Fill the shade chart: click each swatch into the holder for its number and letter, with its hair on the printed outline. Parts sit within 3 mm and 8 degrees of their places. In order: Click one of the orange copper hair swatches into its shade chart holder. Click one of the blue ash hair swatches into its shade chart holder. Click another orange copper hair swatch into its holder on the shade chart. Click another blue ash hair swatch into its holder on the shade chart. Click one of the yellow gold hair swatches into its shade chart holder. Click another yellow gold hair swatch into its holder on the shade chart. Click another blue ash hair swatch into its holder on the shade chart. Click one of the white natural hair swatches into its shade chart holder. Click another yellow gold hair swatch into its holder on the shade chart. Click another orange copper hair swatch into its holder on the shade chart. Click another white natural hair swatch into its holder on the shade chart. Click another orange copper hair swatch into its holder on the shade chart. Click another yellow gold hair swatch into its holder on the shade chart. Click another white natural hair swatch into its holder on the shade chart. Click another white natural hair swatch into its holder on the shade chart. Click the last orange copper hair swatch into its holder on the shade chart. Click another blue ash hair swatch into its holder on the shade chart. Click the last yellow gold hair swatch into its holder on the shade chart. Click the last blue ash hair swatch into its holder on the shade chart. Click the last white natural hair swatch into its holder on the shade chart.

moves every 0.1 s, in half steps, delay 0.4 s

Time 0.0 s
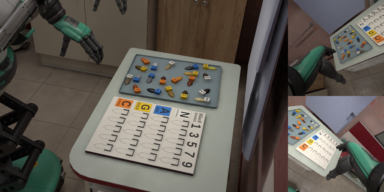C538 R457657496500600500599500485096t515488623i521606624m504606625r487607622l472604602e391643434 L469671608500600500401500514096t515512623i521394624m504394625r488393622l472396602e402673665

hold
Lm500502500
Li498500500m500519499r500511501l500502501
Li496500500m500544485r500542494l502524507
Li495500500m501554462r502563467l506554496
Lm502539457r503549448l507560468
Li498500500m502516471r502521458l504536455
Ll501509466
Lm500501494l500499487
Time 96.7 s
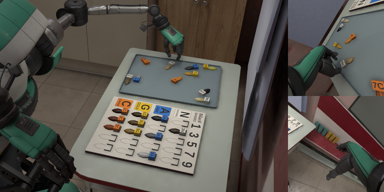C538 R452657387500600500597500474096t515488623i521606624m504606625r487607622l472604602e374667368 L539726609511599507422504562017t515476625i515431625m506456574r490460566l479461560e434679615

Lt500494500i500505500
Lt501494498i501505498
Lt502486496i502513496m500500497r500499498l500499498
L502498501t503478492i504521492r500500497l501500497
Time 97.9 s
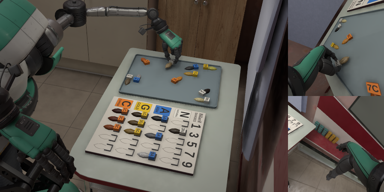C538 R452657387500600500597500474096t515488623i521606624m504606625r487607622l472604602e374667368 L538728607511599506422505562008t515469624i515436625m507456569r490460562l479461555e433680616

L496500362503534503500m500500497
L497500358503536503500m500499498r499499499l500499499e548472478
L497500358501536502500e553466471
L497498360501534502500e558464464
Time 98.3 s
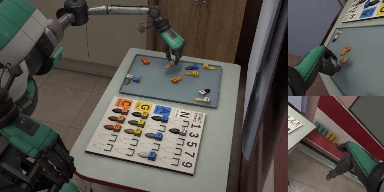C538 R452657387500600500597500474096t515488623i521606624m504606625r487607622l472604602e374667368 L537722591510599506431503573008t515469624i516436625m507456566r491460558l479460553e435678615

L494500362503534503500r500498499l500499499e562466455
L495500360504536501500e565468445
L495500360504536501500e567472437
L494500362502534501500e566476427
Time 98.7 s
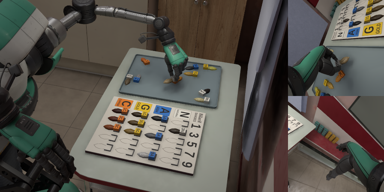C538 R452657387500600500597500474096t515488623i521606624m504606625r487607622l472604602e374667368 L537722562510599506452499588009t515469624i516436625m507455563r490459557l478459552e445672610

L495500360502534501500
L497498360502534499500
L494500362504534499500e558494402
L494502364504534499500e552498394
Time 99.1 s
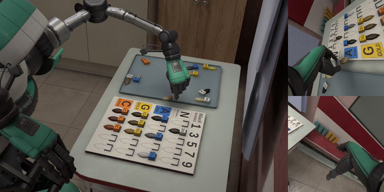C538 R452657387500600500597500474096t515488623i521606624m504606625r487607622l472604602e374667368 L536722532510599508476495597009t515469624i516436625m507455563r490457556l478458551e459665598

L494508368502532499500e544506390
L493516380502530499500e535514393
L495514403502524499500e522514411
L496514431501518498500e515516431
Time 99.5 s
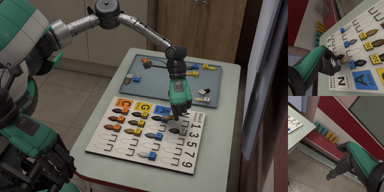C538 R452657387500600500597500474096t515488623i521606624m504606625r487607622l472604602e374667368 L535722503512599508501492600009t515469624i516436625m507455563r490457556l478458551e472662580

L498508460501510498500
L499502481500504500500
hold
hold
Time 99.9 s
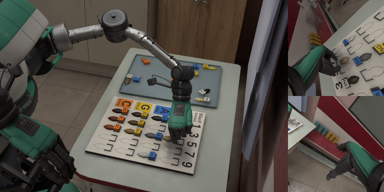C538 R452657387500600500597500474096t515488623i521606624m504606625r487607622l472604602e374667368 L534724478513599508522489597009t515469624i516436625m507455563r490457556l478458551e480664557

hold
L500500500
hold
hold
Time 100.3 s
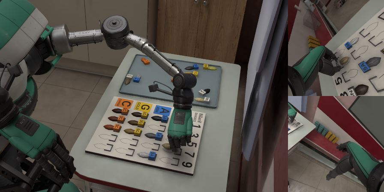C538 R452657387500600500597500474096t515488623i521606624m504606625r487607622l472604602e374667368 L534725472514599508527488596009t515469624i516436625m507455563r490457556l478458551e481666551

L501508502499498498500
L503516505499496498500
L502516507
L501508502500498500500
L499502498
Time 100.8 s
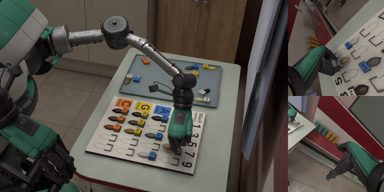C538 R452657387500600500597500474096t515488623i521606624m504606625r487607622l472604602e374667368 L534726472514599508527489596009t515469624i516436625m507455563r490457556l478458551e481666551

L498500493498500499500
L501502498489500501500
L501504502480500505500
L501506504479500507500
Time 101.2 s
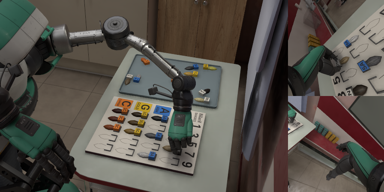C538 R452657387500600500597500474096t515488623i521606624m504606625r487607622l472604602e374667368 L534728473515599508524489596009t515469624i516436625m507455563r490457556l478458551e481667552

L502510507482500505500
L501516504
L501520502
L502524501
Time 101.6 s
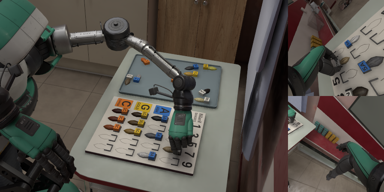C538 R452657387500600500597500474096t515488623i521606624m504606625r487607622l472604602e374667368 L535729473513599499524498597009t515470625i516437625m507455563r490457556l478458551e481670555

hold
L501512502e501496498
L501502502
L499496502
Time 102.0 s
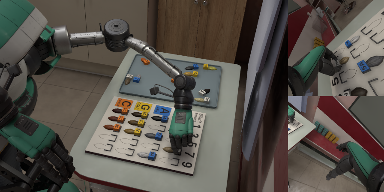C538 R452657387500600500597500474096t515488623i521606624m504606625r487607622l472604602e374667368 L535730473512599492524505597009t515469624i516437625m507455563r490457556l478458551e481673558

L499494502
hold
hold
hold
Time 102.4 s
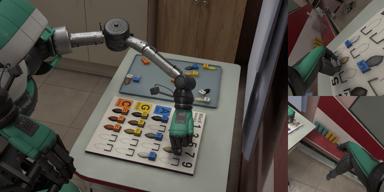C538 R452657387500600500597500474096t515488623i521606624m504606625r487607622l472604602e374667368 L535729473511599493525504597009t515469624i516436625m507455563r490457556l478458551e481672558

L500498500t502483494i503517494
L500500500t501494499i501506499
Lt500501500i500499500
L499496502i499499500
L500492500t500502500i500499500
L499484502t500502500i500498500
L500476508500498500500t500504500i500497500
L501472521500494500500t500504500m500501503r500501502l500501501
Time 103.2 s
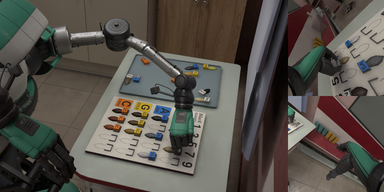C538 R452657387500600500597500474096t515488623i521606624m504606625r487607622l472604602e374667368 L535729473511599493525504597011t515470625i516435626m507455563r490457556l478458551e481672558

L501474548498486499500i500499500m500501507r500503503l501503503
L503480580499476498500t500501500m500502507r500502506l500501504e476476581
L506488609499468496500m499500506r500501504l500501503e462472602
L505496628501464496500m500500502l501501505
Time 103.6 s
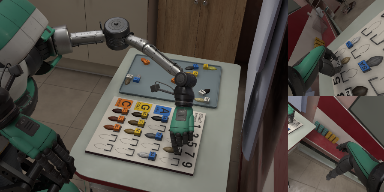C538 R452657387500600500597500474096t515488623i521606624m504606625r487607622l472604602e374667368 L535726474512599493524504597015t515473625i516432626m507455563r490457556l478458551e481671559

L505500634501462496500i499500500m500500502r500500502
L507498635501462496500m500500502r500500502l501500504e436496597
L507498635501462496500r500500502l500500502e433500587
L505498634503462497500m500499502r500500502e433508577
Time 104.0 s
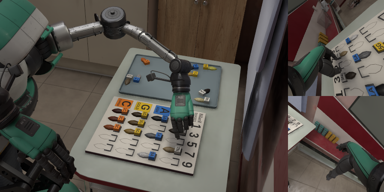C538 R452657387500600500597500474096t515488623i521606624m504606625r487607622l472604602e374667368 L536722489515599494508505600017t515476625i516431626m506457571r490460561l478460555e476666574

L505502634503460497500r500500502e434518569
L507500635503460497500m500500501r500500502e434522561
L507500635503462497500e436526551
L507500635503462497500e440530544
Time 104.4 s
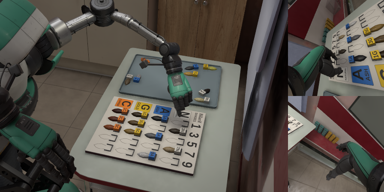C538 R452657387500600500597500474096t515488623i521606624m504606625r487607622l472604602e374667368 L537722517519598499481505598017t515476625i515430626m506457573r490460564l479461559e463665595

L507506628505462497500e445528535
L506510616505466497500
L504512592505474497500
L504512569502480499500
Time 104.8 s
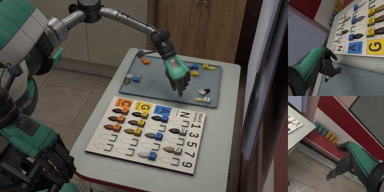C538 R452657387500600500597500474096t515488623i521606624m504606625r487607622l472604602e374667368 L539722546521598505454505588017t515476625i515430626m507457574r490460566l479461560e448670608

L503508542502488499500
L501502521502494501500
hold
L500500500
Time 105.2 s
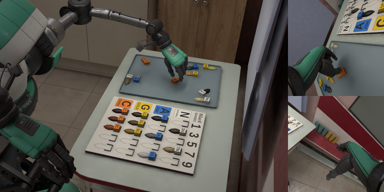C538 R452657387500600500597500474096t515488623i521606624m504606625r487607622l472604602e374667368 L540724570521597512434505575017t515476625i515430626m507457574r490460566l479461560e438676614

hold
hold
hold
L495510495
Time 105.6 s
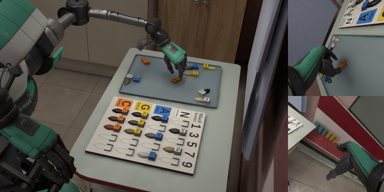C538 R452657387500600500597500474096t515488623i521606624m504606625r487607622l472604602e374667368 L540725576520597514429504571017t515476625i515430626m507457574r490460566l479461560e436677615

L490522491
L491528494
L497524497501500498500t500496500i500505500
L498516499t500494500i500507500
L498510499t500494500i501508500
Lt500495500i501508500
